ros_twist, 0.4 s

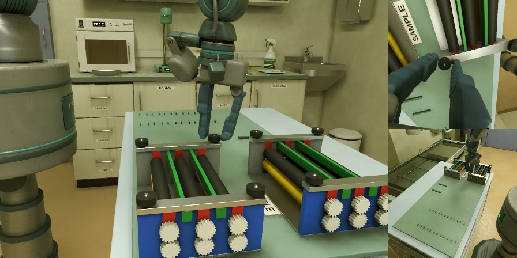R 469 -345 119, -8 5 -100, -83 55 10, 30. Base. Camera 296 -905 296, 24 93 -28, 97 -25 1

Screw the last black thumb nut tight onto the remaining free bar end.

twist: {linear: {x: 0.000, y: -0.032, z: -0.014}, angular: {x: 0.00, y: 0.00, z: 2.16}}
gripper: {position: 0.030}
cmd_vel: {linear: {x: 0.000, y: 0.000}, angular: {z: 0.000}}
